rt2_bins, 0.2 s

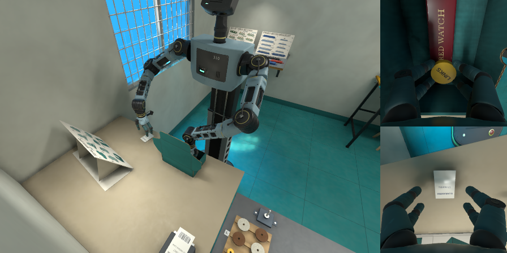R 402 -325 877, 0 0 -100, 6 100 0, 81, tips 19 -48 131, 19 48 131, -19 48 131, -19 -48 131. L 383 67 841, 0 0 -100, -100 -9 0, 30, tips 19 23 131, 19 -23 131, -19 -24 131, -19 24 131. Base. Camera 900 484 1711, -58 -47 -67, -63 78 0

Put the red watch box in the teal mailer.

0 128 128 128 128 128 128 70 128 128 128 128 128 128 128 128 128 128 128 128 128 128 128 128 128 128 181 128 133 129 128 121 129 128 121 129 128 135 129 128 128 128
